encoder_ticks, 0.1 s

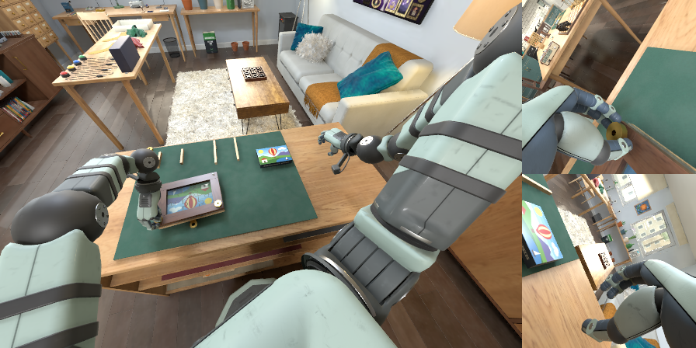R joints 170 28 -65 134 -42 22 -69, 368 -496 161, 30 -28 -91, 94 -8 33, 39, tips 13 13 105, 20 65 105, 5 65 106, -8 34 55. L joints 106 -15 -8 49 -62 -94 -142, 497 111 59, -1 0 -100, 83 -56 -1, 21, tips 14 -21 105, 20 -54 105, 5 -56 105, -8 -36 47. Torso joints 674. Base. Head -34 52. Camera 116 -45 600, 51 -34 -79, -56 -83 0
3980,2368,1313,3577,1567,2304,1261,39,13,13,105,20,65,105,5,65,106,-8,34,55,3258,1872,1962,2602,1344,983,429,21,14,-21,105,20,-54,105,5,-56,105,-8,-36,47,674,0,0,2048,1664,2642

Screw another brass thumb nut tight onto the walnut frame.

3980,2369,1313,3575,1567,2303,1261,39,13,13,105,20,65,105,5,65,106,-8,34,55,3258,1872,1963,2601,1346,982,431,22,13,-21,105,20,-55,105,5,-57,105,-8,-35,48,674,0,0,2048,1665,2642
